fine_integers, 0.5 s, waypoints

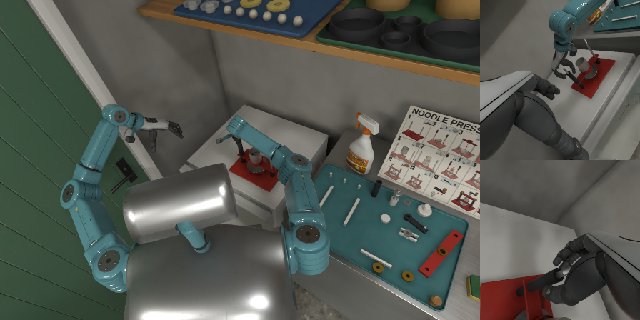R 671 -64 96, 2 -3 -100, 100 9 2, 38, tips 15 21 124, 23 73 125, 6 74 126. L 552 198 271, 0 0 -100, -50 86 0, 96, tips 15 12 123, 21 -106 124, 4 -106 125. Base. Camera -199 -162 986, 65 8 -76, -5 -99 -15
67054,-6366,9599,20975,22891,-56,3779,1542,2057,12426,2350,7313,12519,629,7358,12561,55213,19779,27109,8173,-30317,65,9600,1517,1197,12310,2120,-10566,12424,411,-10619,12530,0,0,0

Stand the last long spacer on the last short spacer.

66098,-8011,16062,20974,22893,-50,3741,1558,2082,12427,2342,7328,12518,625,7314,12554,55216,19771,27137,8173,-30318,65,9600,1516,1197,12310,2120,-10566,12424,411,-10619,12530,-19,1,-4
